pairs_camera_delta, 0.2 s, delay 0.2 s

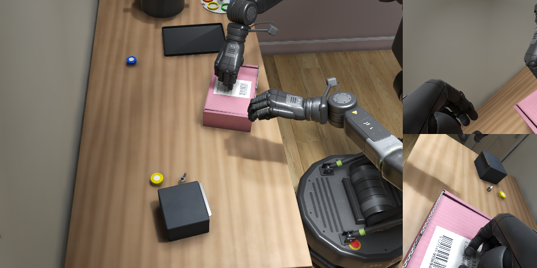R 98 -159 1348, 0 63 78, -35 73 -59, 5, tips 15 32 124, 15 61 125, 6 43 74, -10 40 66, -21 39 60. L 153 -57 1155, -60 36 71, 76 54 36, 14, tips 15 -32 124, 21 -61 125, 4 -61 125, -13 -62 122, -28 -65 109. Base. Camera 1836, 0 -63 -78

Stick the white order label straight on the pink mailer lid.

R: position x=+27 y=-4 z=-12 rotation rx=-0.2 ry=+0.1 rz=-0.1 grip=-1 thumb thumb_x=+1 thumb_y=+1 thumb_z=+0 index index_x=+0 index_y=+0 index_z=+0 middle middle_x=+0 middle_y=+0 middle_z=+0 ring ring_x=+0 ring_y=+0 ring_z=+0 little little_x=+0 little_y=+0 little_z=+0 | L: position x=-1 y=+0 z=+0 grip=+1 thumb thumb_x=+0 thumb_y=-1 thumb_z=+0 index index_x=+0 index_y=+0 index_z=+0 middle middle_x=+0 middle_y=+0 middle_z=+0 ring ring_x=+0 ring_y=+0 ring_z=+0 little little_x=+0 little_y=+0 little_z=+0 | base forward=+0 left=+0 turn_left=+0.0
